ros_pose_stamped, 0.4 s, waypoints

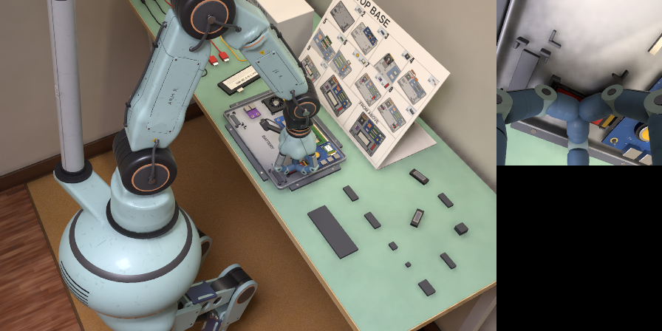R 294 -142 6, 1 0 -100, 97 -26 1, 0, tips 0 -8 128, 7 5 128, -6 2 128. Base. Camera -447 -752 1199, 43 46 -78, 73 -69 0
pose: {position: {x: 0.2937, y: -0.1421, z: 0.0059}, orientation: {x: 0.793, y: 0.610, z: 0.004, w: 0.004}}
gripper: {position: 0.0000}
thumb: {thumb_x: 0.0000, thumb_y: -0.0084, thumb_z: 0.1279}
index: {index_x: 0.0066, index_y: 0.0046, index_z: 0.1280}
middle: {middle_x: -0.0059, middle_y: 0.0023, middle_z: 0.1278}
base: {forward: 0.0000, left: 0.0000, turn_left: 0.000}

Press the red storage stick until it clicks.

pose: {position: {x: 0.2949, y: -0.1428, z: 0.0190}, orientation: {x: 0.793, y: 0.609, z: 0.002, w: 0.002}}
gripper: {position: 0.0185}
thumb: {thumb_x: 0.0000, thumb_y: -0.0247, thumb_z: 0.1328}
index: {index_x: 0.0207, index_y: 0.0117, index_z: 0.1319}
middle: {middle_x: -0.0208, middle_y: 0.0123, middle_z: 0.1316}
base: {forward: 0.0000, left: -0.0002, turn_left: 0.000}
